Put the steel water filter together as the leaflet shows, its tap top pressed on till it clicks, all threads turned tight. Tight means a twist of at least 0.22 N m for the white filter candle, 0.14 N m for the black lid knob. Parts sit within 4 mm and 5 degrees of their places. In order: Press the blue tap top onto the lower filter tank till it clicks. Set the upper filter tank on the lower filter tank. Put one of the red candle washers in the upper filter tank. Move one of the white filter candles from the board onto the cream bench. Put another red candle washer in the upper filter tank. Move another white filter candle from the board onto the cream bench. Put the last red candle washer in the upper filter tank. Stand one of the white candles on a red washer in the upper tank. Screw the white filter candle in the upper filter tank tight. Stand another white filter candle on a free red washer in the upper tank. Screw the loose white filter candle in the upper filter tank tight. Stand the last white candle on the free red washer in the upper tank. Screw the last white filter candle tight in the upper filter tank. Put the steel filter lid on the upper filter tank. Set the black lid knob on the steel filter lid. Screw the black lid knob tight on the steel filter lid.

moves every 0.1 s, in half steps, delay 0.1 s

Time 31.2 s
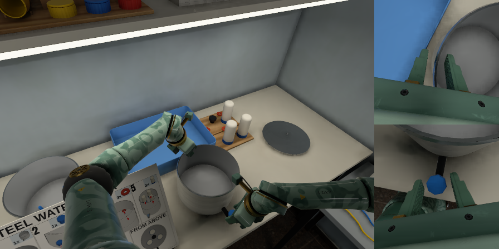C544 R542676329474594522564500577044e624602305 L506660383530591530569501428028e450598306

R529458489 L444432479496486500500e446472478
R538456486 L407468467494478501500
R527448489 L386490460494472503500
R515440494 L382496458494472501503
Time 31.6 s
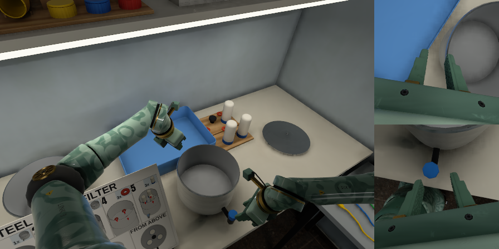C544 R549664327473594522564500577044e632597305 L486650376524592531581499441028e437592299

R506436501 L382498458496472502500
R504436504500502498500 L386500460496472504500
R507436509502506500500 L386498460496472504500
R511436513504510500500 L384498460498472502500
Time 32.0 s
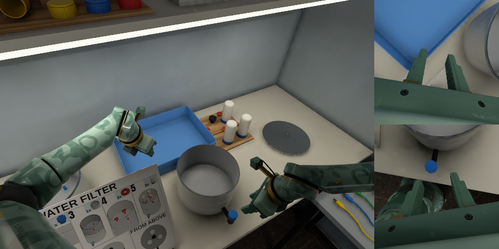C544 R550651328474594523565499576044e635588308 L464650369517593532590499457031e424587286

R512438518504512502500 L386498460498472502500
R514438522506514503500 L384498460498472502500
R515440526508516503500 L386498460500472502500
R517440528508516503500 L386498460500472502503
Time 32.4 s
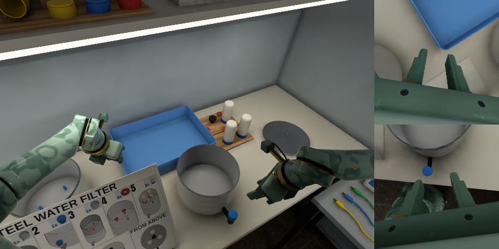C544 R553638332475592530573498568044e638581309 L439650361509594534597499477031e416580273

R519440528508518503500 L384498460500472502500
R519442528507518505500 L384496460502470502500
R519442528507518505500 L386498460502472502500
R521442531507518505500 L386496460502472502500
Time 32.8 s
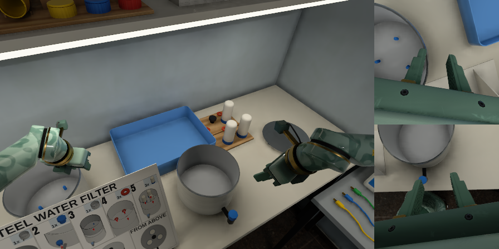C544 R557625339476589538582497558044e641575309 L413650353500593536600500499034e412572265

R519442530507518505500 L386496460504472502500
R519442530507518507500 L384498460504472500500
R517442528509516507500 L386498460504472500500
R517446526509516507500 L388496461504472502500
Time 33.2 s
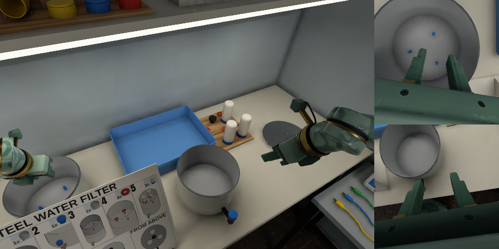C544 R561613345477586547588498547044e644569309 L389650344492592537598500520034e411568260

R515452524507514505500 L388496461506472503500
R514460520505512505500 L396498464506474501500
R510470515504508504500 L415498470504480500500
R507478511504506502500 L442498479504486502500
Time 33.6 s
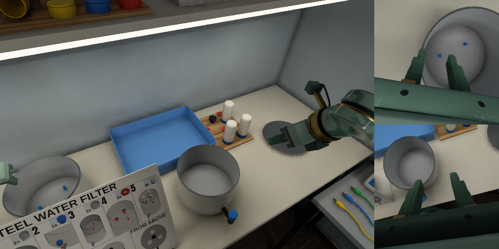C544 R564604350478583552592500539044e646565308 L367650337485591539593499537034e411568260

R503488506 L471498489502492502500
hold
L500500500
hold
L500504500
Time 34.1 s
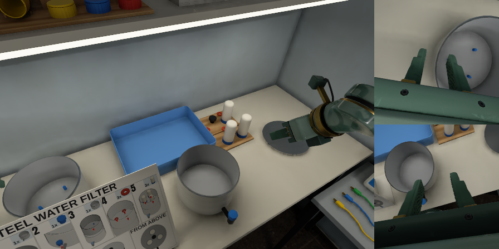C544 R564602350479582553593500537044e646565308 L363650335483591539591500541034e411569260

L504524502
L509550505
L507566505
L504568502
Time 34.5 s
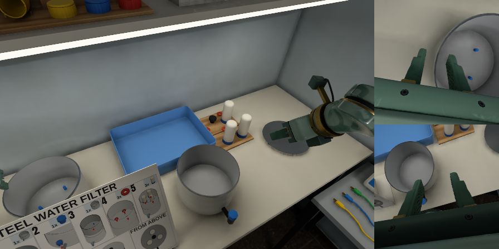C544 R564602350479582553593500537044e646565308 L364657336483591539591500541034e412576263

L502558500
L500542498
L500520498
hold
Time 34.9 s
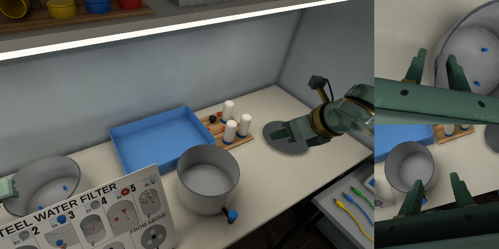C544 R564603350479582553593500537044e646565308 L364668336483591539591500541034e415583267

L500500500
hold
hold
L500498500500502500466
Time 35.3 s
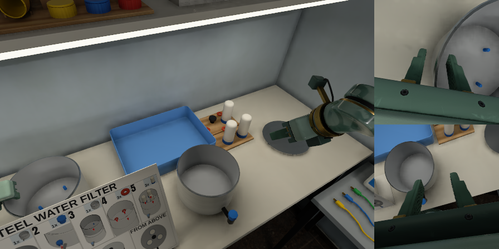C544 R564603350479582553593500537044e646565308 L364668336483591539591500541034e415583267

hold
L500498498500500500500
hold
hold
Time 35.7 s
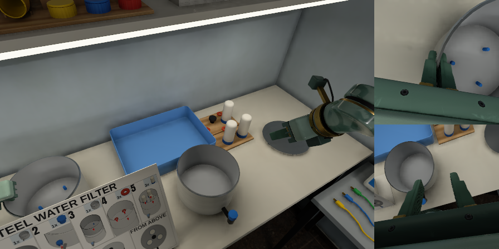C544 R564603350479582553593500537044e646565308 L364668336484591539592499540004e415583267

hold
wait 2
L498498500
hold
hold
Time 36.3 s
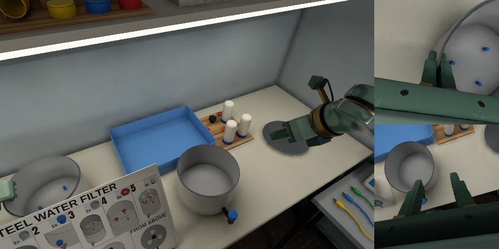C544 R564603350479582553593500537044e646565308 L364668336484591539592499540004e415583267

L504470504
L511440509
R502498498 L533414524500496498500
L560402535503492494500
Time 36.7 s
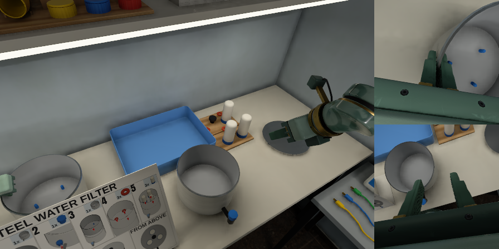C544 R564602351479582553593499537044e646565308 L368656340480591536591503542005e412575264

L577404549505490493500
L586418556503490492500
L589428563503492492500
L589430565505492493500
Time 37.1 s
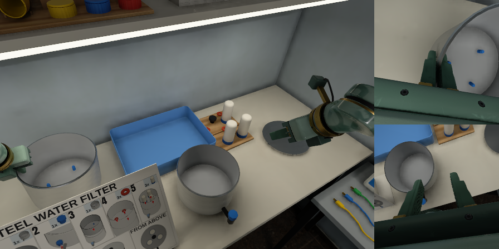C544 R564602351479582553593499537044e646565308 L383641350478591535588503548005e411569263

L594434561505490493500
L598440560505490495500
L602448556505490495500
L607456551503490492500
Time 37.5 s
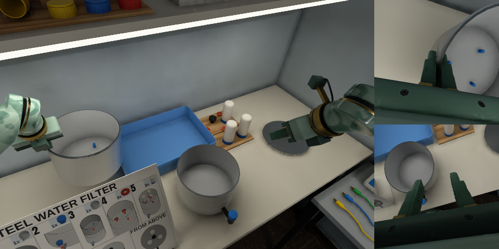C544 R564602351479582553593499537044e646565308 L403629363475591534583502555005e414573271

L612468543503490492500e522516553
L618478540505490493500e526514555
L621486534505490495500e530516554
L622492528503492492500e534514556
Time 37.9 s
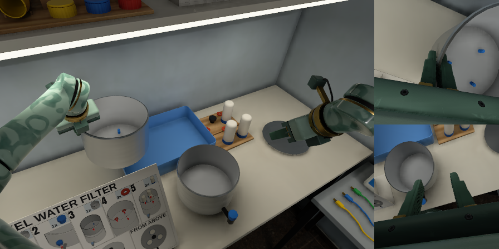C544 R564602351479582553593499537044e646565308 L431624372473591532577502563005e420577284

L624496527503492492500e537500561
L624496525505490493500e539484561
L625494517505490493500e541468561
L625494503505490491500e540462555
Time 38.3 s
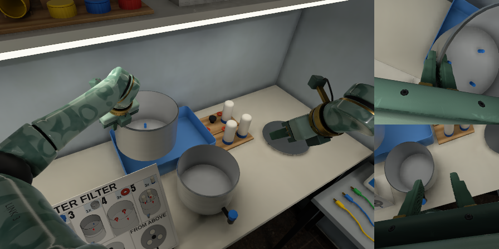C544 R564602351479582553593499537044e646565308 L453625377471591530573500569005e430574298

Re502494500 L623490482505490493500e539460547
L619488464505488495500e538456541
L611486443503488494500e536462534
L603486428503490494500e531466526
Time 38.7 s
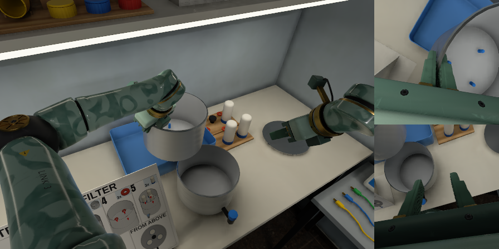C544 R564603351479582553593499537044e646564308 L478623370469591528566499575005e439565308

L594486418505490493500e530470522
L591488414505490495500e535470524
L589494414503490494500e545478527
L584502421503490494500e551486528
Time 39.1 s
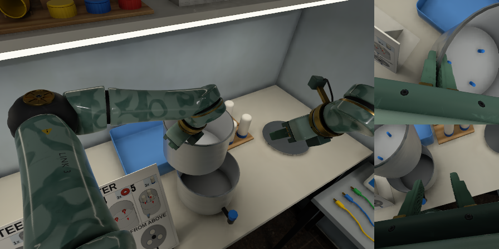C544 R564602351479582553593500537044e646564308 L499622350466591526559499581005e448558314

L563516441505492495500e546500523
L536526464e527510513
L518516484e511510505
L507502495e502504500
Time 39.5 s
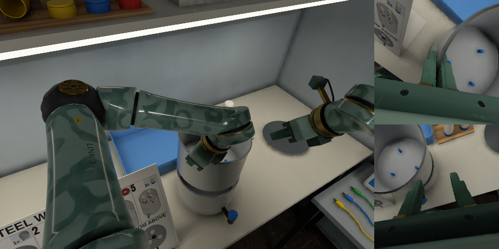C544 R564602351479582553593500537044e646564308 L506627343466591525557498582005e455558318

Le498502500
hold
L502494500504498496500
hold
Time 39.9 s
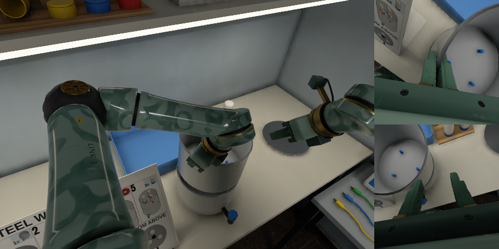C544 R564602351479582553593500537044e646564308 L506627343466591525556498583005e455559318

L500506496509496495500
L501522492515492494500e502504500
L501530492515492494500e504504500
L500526496e504506500
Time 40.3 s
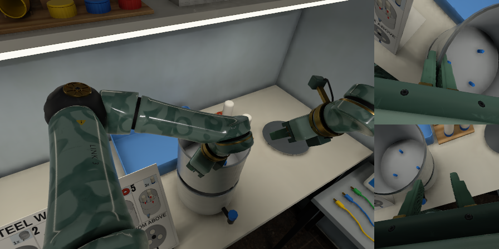C544 R564603351479582553593500537044e646564308 L506631342467590529552492585005e455560319

L500522498e504506500
L500518498e510502503
L502512502
hold
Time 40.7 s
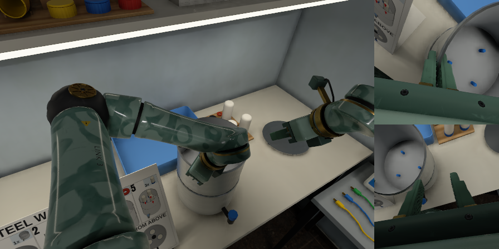C544 R564602350479582553593499537044e646564308 L506635341468590530552490585005e456560319

hold
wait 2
L501498506
L501490506
L501480506
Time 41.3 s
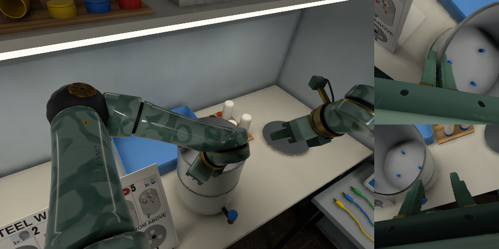C544 R564602350479582553593500537044e646564308 L506635341468590529552491585005e456559319

L502476504
hold
L502490498
hold
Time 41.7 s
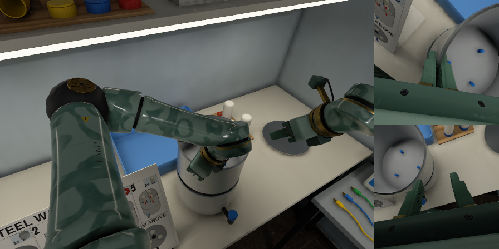C544 R564602351479582553593500537044e646564308 L506632342467590529552492585005e456558319

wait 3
L502494498
hold
hold
L500498498504500496500
L498502498503500494500
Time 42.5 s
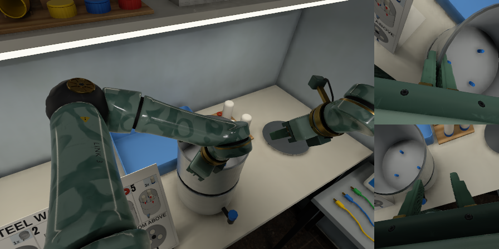C544 R564602351479582553593500537044e646564308 L506632342467590529552492585005e456558319

L498506498
L500508500
L502510500
L502510498
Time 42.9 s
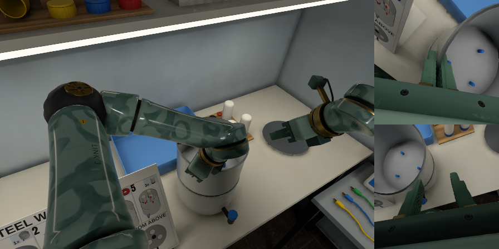C544 R564602351479582553593500537044e646564308 L506635342468591528552492585005e455560319

L502504498
L500504498
hold
hold
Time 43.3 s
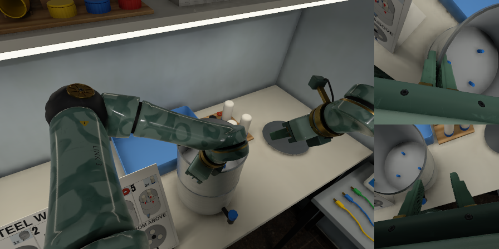C544 R564602350479582553593500537044e646564308 L506635342469591528552491585005e455560319

L500496498504500496500
hold
L502496500
hold
L500494498
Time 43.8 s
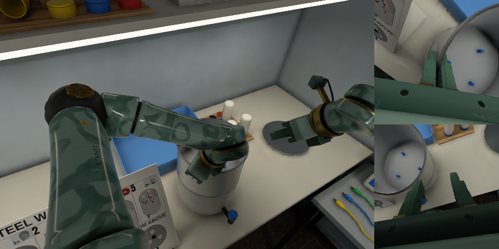C544 R564602351479582553593500537044e646564308 L506635341469591528552491585005e455560319

hold
hold
hold
L502498500500500500523
